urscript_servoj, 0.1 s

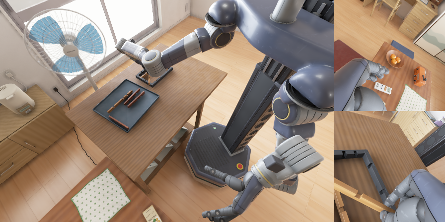R joints 10 73 92 56 -103 -107 135, 348 -487 74, -3 2 -100, -91 41 3, 0, tips 15 35 124, 16 54 126, 6 44 67, -10 41 59, -21 40 54. L joints 77 31 -38 141 43 -103 91, 404 300 306, 67 -55 -50, -46 -83 31, 96, tips 15 12 123, 21 -106 124, 4 -106 125, -13 -107 122, -28 -104 102. Torso joints 538. Base. Camera 514 338 815, -17 -54 -82, -93 37 -5
servoj([0.1820, 1.2743, 1.6027, 0.9708, -1.8046, -1.8755, 2.3560]) # right
rq_move(255) # right
set_thumb([0.015, 0.035, 0.124]) # right
set_index([0.016, 0.054, 0.126]) # right
set_middle([0.006, 0.044, 0.067]) # right
set_ring([-0.010, 0.041, 0.059]) # right
set_little([-0.021, 0.040, 0.054]) # right
servoj([1.3523, 0.5417, -0.6674, 2.4542, 0.7586, -1.7976, 1.5882]) # left
rq_move(0) # left
set_thumb([0.015, 0.012, 0.123]) # left
set_index([0.021, -0.106, 0.124]) # left
set_middle([0.004, -0.106, 0.125]) # left
set_ring([-0.013, -0.107, 0.122]) # left
set_little([-0.028, -0.104, 0.102]) # left
set_torso([0.538])
set_base([0.000, 0.000, 0.0000])

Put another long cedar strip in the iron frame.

servoj([0.2854, 1.3235, 1.7061, 0.9973, -1.8140, -1.8931, 2.5283]) # right
set_thumb([0.015, 0.042, 0.122]) # right
set_index([0.017, 0.046, 0.124]) # right
set_middle([0.006, 0.044, 0.066]) # right
servoj([1.3535, 0.5377, -0.6692, 2.4542, 0.7560, -1.7962, 1.5849]) # left
set_base([0.000, 0.000, 0.0005])
